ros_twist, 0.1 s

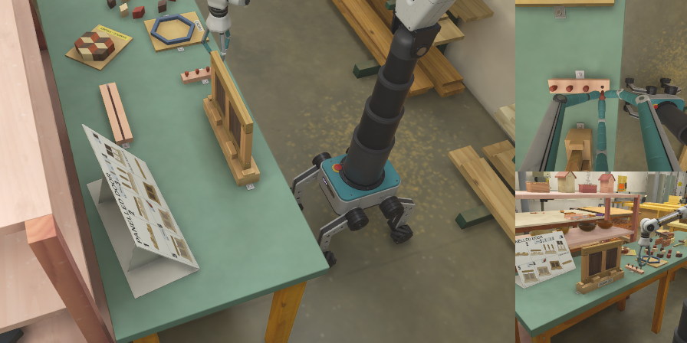R 525 -350 74, 2 0 -100, -86 50 -1, 8, tips 0 -8 201, 10 8 201, -9 7 201. Base. Camera 1004 1026 1374, -26 -53 -80, -93 37 6

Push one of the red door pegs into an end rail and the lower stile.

twist: {linear: {x: 0.020, y: 0.166, z: 0.036}, angular: {x: -0.02, y: -0.59, z: 0.24}}
gripper: {position: 0.000}
thumb: {thumb_x: 0.000, thumb_y: 0.000, thumb_z: 0.000}
index: {index_x: 0.000, index_y: 0.000, index_z: 0.000}
middle: {middle_x: 0.000, middle_y: 0.000, middle_z: 0.000}
cmd_vel: {linear: {x: 0.000, y: 0.000}, angular: {z: 0.00}}
